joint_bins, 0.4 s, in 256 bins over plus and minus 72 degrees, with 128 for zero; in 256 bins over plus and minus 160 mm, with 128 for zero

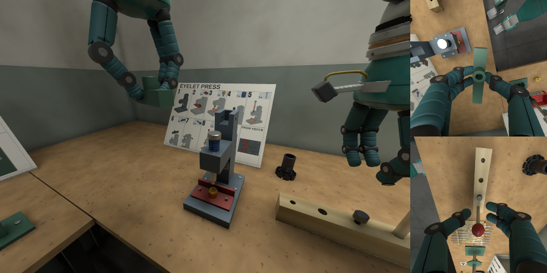R joints 111 66 -93 120 94 -82 84, 410 -198 165, -3 -18 -98, 99 -13 -1, 26, tips 0 -22 145, 12 21 147, -12 22 147. L joints 101 65 -59 125 103 -97 51, 383 138 269, 0 -1 -100, -84 55 -1, 14, tips 0 16 145, 12 -15 146, -12 -15 146. Torso joints 433. Base. Head 11 23. Camera 194 17 283, 90 17 -39, 19 -98 0

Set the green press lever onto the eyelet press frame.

127 132 126 129 127 128 135 54 128 128 128 128 128 128 128 128 128 131 104 125 114 119 127 67 0 128 128 128 128 128 128 128 128 128 127 128 128 128 128 128
